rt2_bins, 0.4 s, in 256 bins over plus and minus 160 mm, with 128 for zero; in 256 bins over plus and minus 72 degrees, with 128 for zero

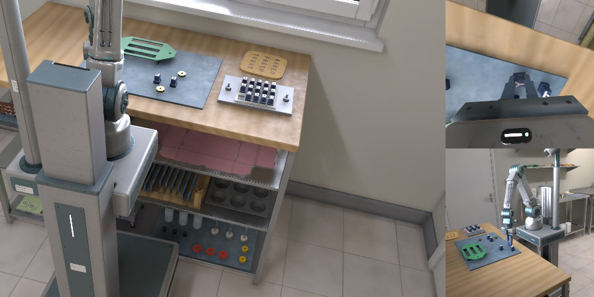R 399 141 42, 0 -1 -100, -33 94 0, 20. Base. Camera -948 -418 971, 76 5 -65, 17 -98 11

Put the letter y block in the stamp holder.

0 132 94 168 130 129 142 255 128 128 128
